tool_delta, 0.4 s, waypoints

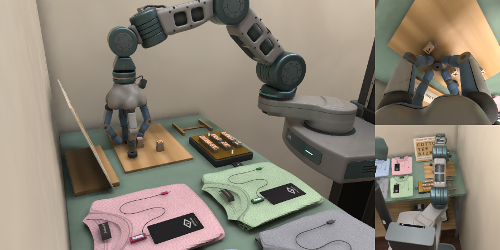R -159 325 703, 0 100 0, 43 0 -90, 34, tips 0 -26 158, 27 0 157, 0 27 157, -27 0 157. Base. Camera 353, 1 37 93, 100 -2 0

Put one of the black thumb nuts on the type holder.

R500500500500500500486t500507500i493500500m500493500r506500500 B500500500
